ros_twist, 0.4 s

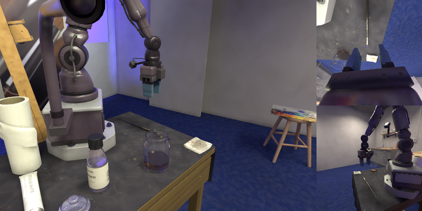R 265 30 174, 0 0 -100, 66 75 0, 47. Camera 86 -730 408, 25 90 -35, 97 -25 3

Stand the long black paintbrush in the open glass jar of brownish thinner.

twist: {linear: {x: -0.039, y: 0.090, z: -0.190}, angular: {x: 0.01, y: 0.02, z: -0.44}}
gripper: {position: 0.047}
